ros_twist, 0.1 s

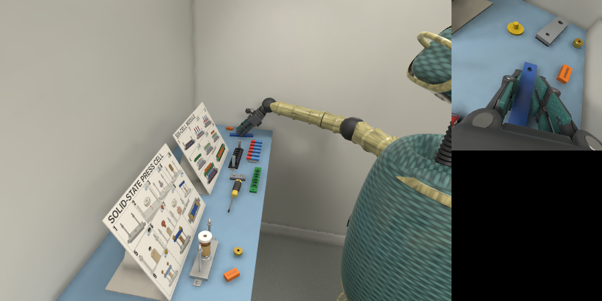R 1012 -523 33, 53 42 -74, 62 -78 0, 29. Base. Camera 79 753 737, 56 -68 -47, -76 -65 3

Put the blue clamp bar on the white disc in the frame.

twist: {linear: {x: -0.002, y: -0.002, z: 0.089}, angular: {x: 0.00, y: 0.00, z: 0.00}}
gripper: {position: 0.022}
cmd_vel: {linear: {x: 0.000, y: 0.000}, angular: {z: 0.00}}
